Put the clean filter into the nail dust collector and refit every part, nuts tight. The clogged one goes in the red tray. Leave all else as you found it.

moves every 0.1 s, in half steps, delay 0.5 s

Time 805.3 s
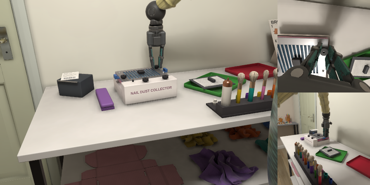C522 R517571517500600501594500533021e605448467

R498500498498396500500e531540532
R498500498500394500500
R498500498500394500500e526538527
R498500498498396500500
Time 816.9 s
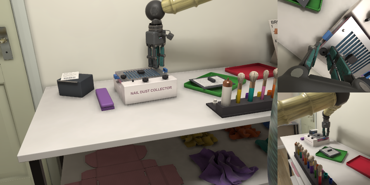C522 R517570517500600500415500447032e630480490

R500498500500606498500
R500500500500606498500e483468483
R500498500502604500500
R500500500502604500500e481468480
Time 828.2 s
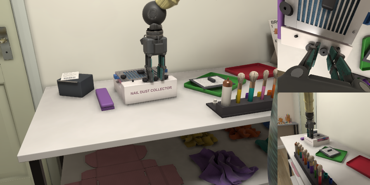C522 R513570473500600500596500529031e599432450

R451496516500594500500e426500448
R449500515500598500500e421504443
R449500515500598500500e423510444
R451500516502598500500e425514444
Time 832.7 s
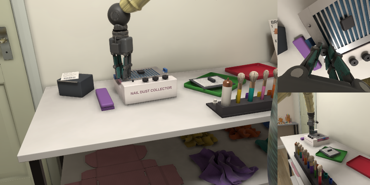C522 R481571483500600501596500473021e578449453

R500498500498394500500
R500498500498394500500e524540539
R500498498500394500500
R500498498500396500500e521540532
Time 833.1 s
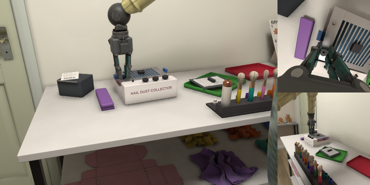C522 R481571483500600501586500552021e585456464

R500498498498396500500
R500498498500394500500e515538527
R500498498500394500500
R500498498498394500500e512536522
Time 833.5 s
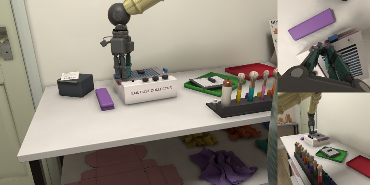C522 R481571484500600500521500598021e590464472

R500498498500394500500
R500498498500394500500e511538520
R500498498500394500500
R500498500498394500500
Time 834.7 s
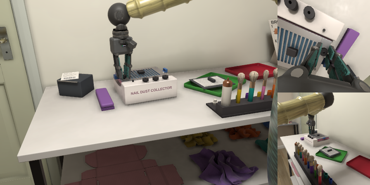C522 R481570484500600500418500442021e598486485

hold
hold
R500498498500500500511
hold
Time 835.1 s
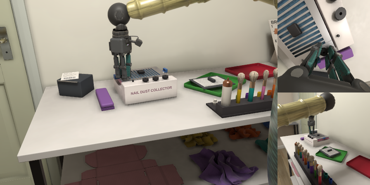C522 R481570484500600500462500407021e599490486

hold
R500500500
R500500500500512500500
R500498500500540500500e498494498
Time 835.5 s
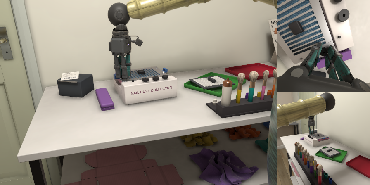C522 R481570484500600501464500407032e599490486

R500496500500568500500
R500498500500588500500e495480493
R500498500500598500500
R500498500500600500500e494478491
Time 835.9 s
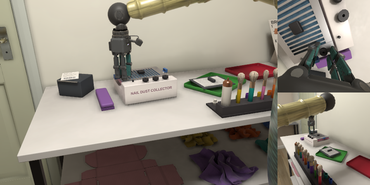C522 R481570484500600500460500408032e599490486

R500498500500602500500
R500498498500604500500e492472486
R500498498500604500500
R500500500500606500500e491468484
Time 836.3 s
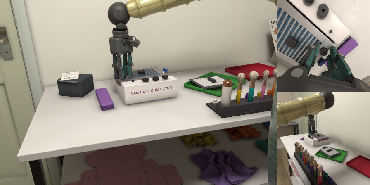C522 R481570484500600500414500449032e598485484

R500500500500606500500e489470484
R500500500500606498500
R500500500500606498500e485468479
R498498500500606500500
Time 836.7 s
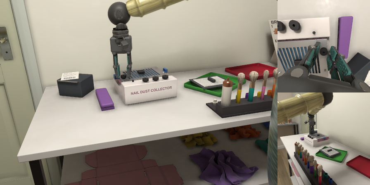C522 R481570483500600500403500525032e596479481

R500500500500606500500e488466478
R500498498502606500500
R500500498500606500500e483464473
R500498500500606500500
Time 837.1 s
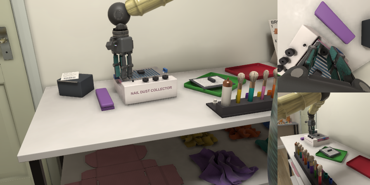C522 R481570484500600500451500587032e593472477

R500500500500606500500e479466468
R500498500500606500500
R500498500500606500500e474466461
R498498500500606500500
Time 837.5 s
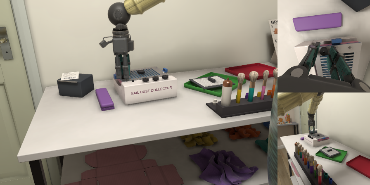C522 R481570483500600500540500592032e590464471

R500500498500604500500e469466456
R500498498500604498500e469468456
R500498500500606500500
R500500502502606500500e465472447
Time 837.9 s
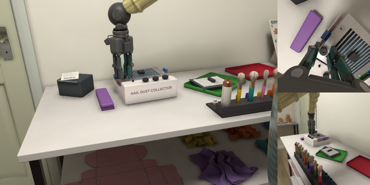C522 R481570484500600500590500544032e585456463

R500500500500606500500
R498498498500606500500e463478445
R498500500500606500500
R500500500500604500500
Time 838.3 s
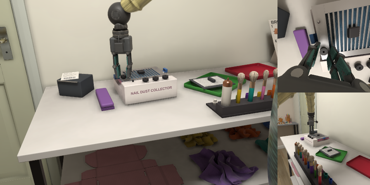C522 R481570483500600500590500456032e578449453

R500502500500602500500e459488444
R500502498500590500500
R500502498500572498500e471498460
R500500500502540498500
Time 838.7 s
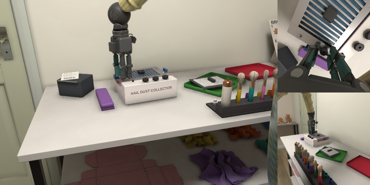C522 R481570483500600500539500408032e569444441

hold
R502500500500500500500
R500500500500498500486
hold
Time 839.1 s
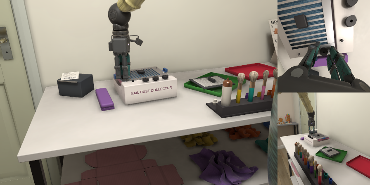C522 R481571483500600500472500404032e561443430

R500500498500500500500
hold
R500500500500492500500
R500500498500466500500
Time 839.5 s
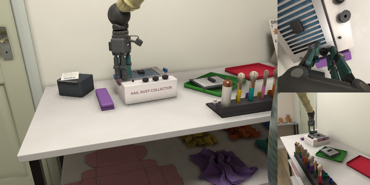C522 R481571483500600500467500406032e561442429

R500500498500436500500
R500500500498412500500e537508553
R502500500498400500500
R502500500498396500500e545516565
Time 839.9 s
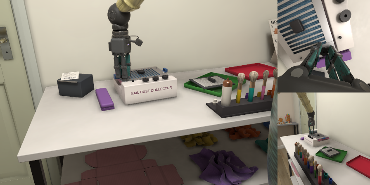C522 R481571483500600500473500404022e561442429

R502500500498394500500
R500500500498394500500e544524563
R500502500498394500500
R500502500498394500500e538532558
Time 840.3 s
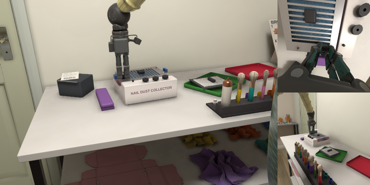C522 R481571483500600501539500408022e567444439

R500502500498394500500
R500502500498394500500e535536553
R500502500498394500500
R500502500498394500500e530540546
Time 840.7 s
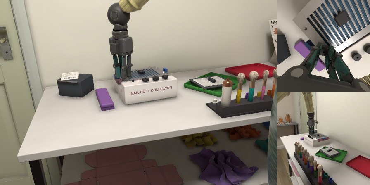C522 R481571483500600501590500456022e576448451

R500502500498396500500
R500502500498396500500e526540539
R500502500500394500500
R500502498500394500500e522542536
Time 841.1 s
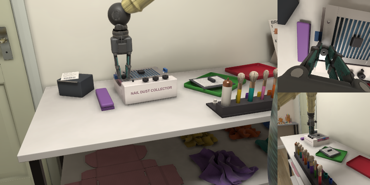C522 R481571483500600501594500535022e584455462

R498502498498394500500
R498502498498394500500
R498502498498394500500e516538525
R500502498498394500500
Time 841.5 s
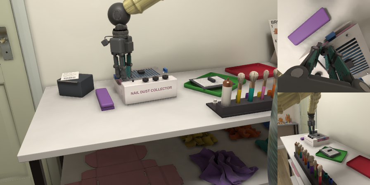C522 R481570484500600500539500592022e589463471

R500502498498394502500e516540525
R500502498498394500500
R498502498498394500500e511538520
R499502496498394500500
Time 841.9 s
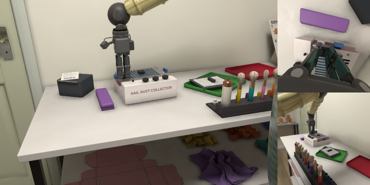C522 R481570484501600501460500592022e593472477

R501502496498394500500e509534516
R501502496498396500500
R501502496498398500500e506532513
R501502496498398500500
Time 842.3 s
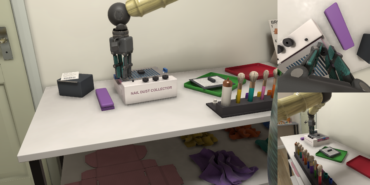C522 R481570484500600501403500525022e596479481

R501502496498400500500e504528511
R501502496498410498500
R500502498498424498500e501522506
R500502498498452500500
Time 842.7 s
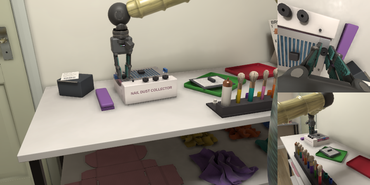C522 R481570484500600501410500457022e598486484

hold
R500502498500498500500
hold
R500502498500500500510
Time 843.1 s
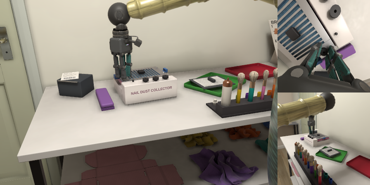C522 R481570484500600500457500410022e599490486

hold
hold
hold
R500498498500504500500
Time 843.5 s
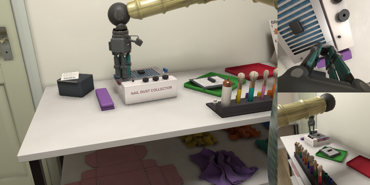C522 R481570484500600500464500407022e599491486

R500498498500530500500
R500498500500560500500e497488495
R498496500500582500500
R500498500500594500500e495478491
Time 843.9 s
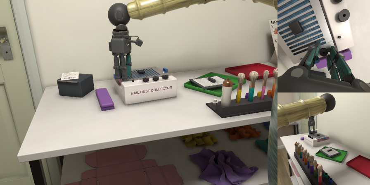C522 R481570484500600500464500407032e599491486

R500496500500598500500
R500498498500600500500e494476491
R500498500500604500500
R500500500500606500500e492472486
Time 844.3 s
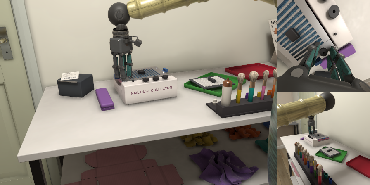C522 R481570484500600500430500428032e598488485

R500500498500606500500
R500500498500606500500e491470484
R500498500500606498500
R500498500500606498500e487470481
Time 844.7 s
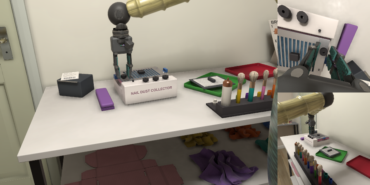C522 R481570484500600500400500507032e597482483

R498498500500606500500
R500500500500606500500e487468479
R500500500500606500500
R500500498502604500500e483462473
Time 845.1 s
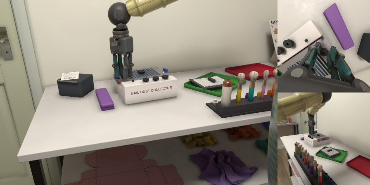C522 R481570484500600500429500570032e595475479

R500498498500604500500
R500498500500606500500e479464468
R500498500500606500500
R500500500500606500500e476464463
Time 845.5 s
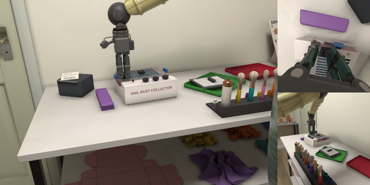C522 R481570484500600500502500600032e592468474

R500498500500606500500
R500500500500606500500e471466458
R500498500500606498500
R500498498500606498500e468470454
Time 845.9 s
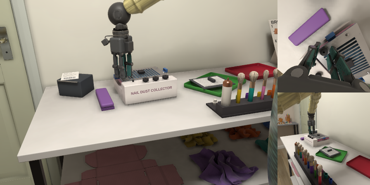C522 R481570483500600500580500560032e587460467

R498498498502606500500
R500500500502606500500
R500500500500606500500e464476449
R498498500500604500500
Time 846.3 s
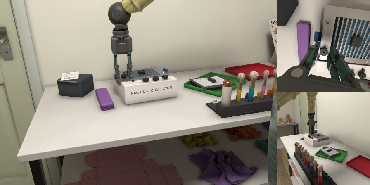C522 R481570484500600500600500493032e581452458

R500500500500604500500e463482445
R500500498500606500500
R500502498502596500500e465490447
R500502500502582500500
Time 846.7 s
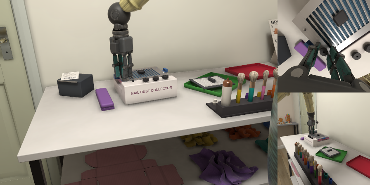C522 R481570483500600500555500417032e573446446

R500502500500552500500
R498500500500520500500
R500500500
R502500500500500500487
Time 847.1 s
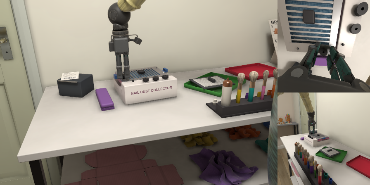C522 R481571483500600500483500401032e565443434

hold
hold
hold
R498498500500498500500
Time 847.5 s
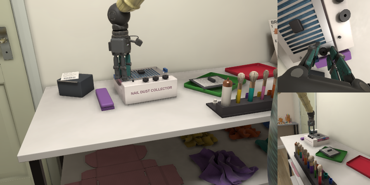C522 R481571483500600500467500406032e562443430

R498498500500476500500
R498498500500446500500
R500498500500420500500e534506547
R500498500500404500500
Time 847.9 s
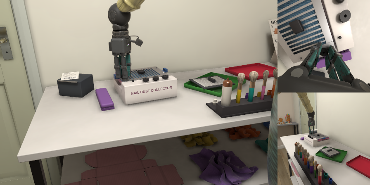C522 R481571483500600500467500406022e562442430

R500498500500396500500e542514560
R500498500500394500500
R500498500498394500500
R500498500498394500500e540528560
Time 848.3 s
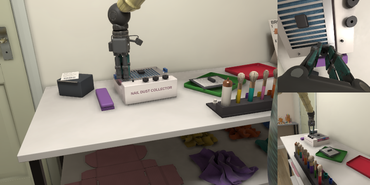C522 R481571483500600500503500400022e566443436

R500498498498394500500
R500498498498394500500e539532556
R500498498498394500500
R500498498498394500500e534538551
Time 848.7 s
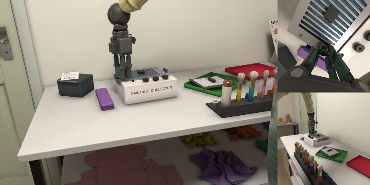C522 R481571483500600501574500433022e574447448

R500498500498394500500
R500498500498394500500
R500498500498394500500e526540539
R500498498498394500500
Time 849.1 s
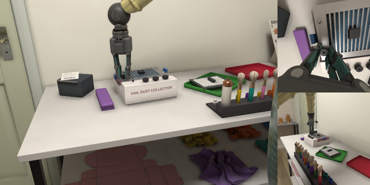C522 R481571483500600501600500508022e582453460

R500498498498394500500e522540534
R500498498500394500500
R498498498500396500500e519540530
R498498498500394500500
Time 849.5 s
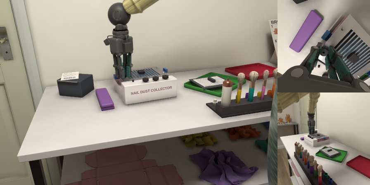C522 R481571484500600500555500584022e588461469

R500496500498394500500e516536525
R500496498498394500500
R500496498498394500500e515534521
R500496498498394500500
